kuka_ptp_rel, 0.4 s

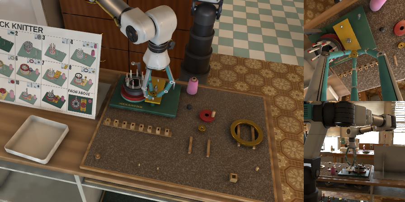R joints 89 39 -98 93 -93 82 -163, 524 -125 884, -1 -2 -100, 80 60 -2, 20, tips 0 -18 199, 15 7 199, -13 7 199. Torso joints 371. Base. Camera 1214 7 1583, -68 -13 -72, -23 97 4

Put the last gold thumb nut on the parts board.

PTP_REL {A1 -0.25, A2 -5.39, A3 0.10, A4 -3.05, A5 0.41, A6 -0.39, A7 37.32}
GRIP(4.7)
SET_thumb({thumb_x 0.0, thumb_y 1.3, thumb_z -0.1})
